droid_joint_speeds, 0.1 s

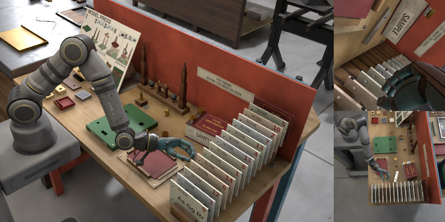R joints 28 40 -29 121 -9 -61 -62, 375 -446 990, 12 -98 -17, 99 12 0, 10, tips 13 28 105, 18 51 105, 3 51 105. Torso joints 593. Base. Camera -235 -949 1765, 56 57 -60, 72 -69 3

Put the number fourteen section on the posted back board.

[0.11, 0.27, 0.05, -0.27, 0.00, 0.00, 0.08, 0.88, 0.000, 0.000, 0.000, 0.000, 0.000, 0.000, 0.000, 0.000, 0.000, -0.001, 0.000, 0.000, 0.00]
